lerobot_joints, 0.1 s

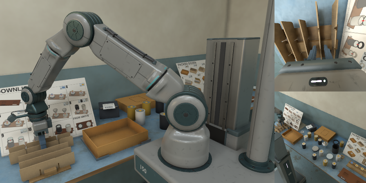R joints 48 48 -7 89 8 44 -58, 411 -451 46, 1 1 -100, -1 -100 -1, 26. Torso joints 519. Base. Camera 468 363 469, -53 -80 -27, -83 56 -3
{"j1.pos": 47.8, "j2.pos": 47.6, "j3.pos": -6.7, "j4.pos": 89.4, "j5.pos": 8.1, "j6.pos": 43.9, "j7.pos": -57.7, "grip.pos": 23, "t1.pos": 519.0, "forward.pos": 0.0, "left.pos": 0.0, "turn_left.pos": 0.0}

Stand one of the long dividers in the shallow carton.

{"j1.pos": 47.8, "j2.pos": 47.6, "j3.pos": -6.7, "j4.pos": 89.3, "j5.pos": 8.1, "j6.pos": 43.9, "j7.pos": -57.7, "grip.pos": 0, "t1.pos": 519.0, "forward.pos": 0.0, "left.pos": 0.0, "turn_left.pos": 0.0}
